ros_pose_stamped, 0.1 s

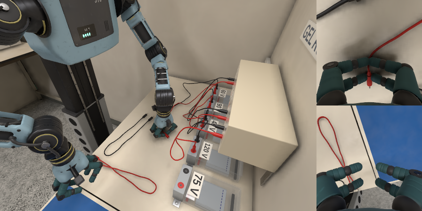R 279 -343 88, 14 0 -99, -30 -95 -4, 23, tips 19 -20 109, 19 20 109, -19 20 109, -19 -20 109. L 378 21 -9, 0 0 -100, 52 85 0, 0, tips 19 5 108, 19 -7 108, -19 -11 107, -19 11 107. Base. Camera 591 -441 580, -36 69 -63, 89 45 -2
right_pose: {position: {x: 0.2794, y: -0.3428, z: 0.0878}, orientation: {x: -0.986, y: 0.152, z: -0.071, w: 0.010}}
right_gripper: {position: 0.0234}
right_thumb: {thumb_x: 0.0186, thumb_y: -0.0201, thumb_z: 0.1091}
right_index: {index_x: 0.0186, index_y: 0.0195, index_z: 0.1087}
right_middle: {middle_x: -0.0186, middle_y: 0.0197, middle_z: 0.1088}
right_ring: {ring_x: -0.0186, ring_y: -0.0200, ring_z: 0.1088}
left_pose: {position: {x: 0.3777, y: 0.0214, z: -0.0090}, orientation: {x: -0.270, y: -0.963, z: -0.001, w: 0.002}}
left_gripper: {position: 0.0000}
left_thumb: {thumb_x: 0.0186, thumb_y: 0.0052, thumb_z: 0.1079}
left_index: {index_x: 0.0186, index_y: -0.0071, index_z: 0.1079}
left_middle: {middle_x: -0.0186, middle_y: -0.0107, middle_z: 0.1075}
left_ring: {ring_x: -0.0186, ring_y: 0.0106, ring_z: 0.1072}
base: {forward: 0.0000, left: 0.0000, turn_left: 0.000}

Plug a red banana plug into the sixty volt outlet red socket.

right_pose: {position: {x: 0.2795, y: -0.3423, z: 0.0881}, orientation: {x: -0.986, y: 0.152, z: -0.071, w: 0.010}}
right_gripper: {position: 0.0236}
right_thumb: {thumb_x: 0.0186, thumb_y: -0.0205, thumb_z: 0.1092}
right_index: {index_x: 0.0186, index_y: 0.0200, index_z: 0.1086}
right_middle: {middle_x: -0.0186, middle_y: 0.0200, middle_z: 0.1090}
right_ring: {ring_x: -0.0186, ring_y: -0.0203, ring_z: 0.1090}
left_pose: {position: {x: 0.3777, y: 0.0221, z: -0.0121}, orientation: {x: -0.270, y: -0.963, z: -0.001, w: 0.000}}
left_thumb: {thumb_x: 0.0186, thumb_y: -0.0105, thumb_z: 0.0924}
left_index: {index_x: 0.0186, index_y: 0.0156, index_z: 0.0824}
left_middle: {middle_x: -0.0186, middle_y: 0.0118, middle_z: 0.0838}
left_ring: {ring_x: -0.0186, ring_y: -0.0118, ring_z: 0.0843}
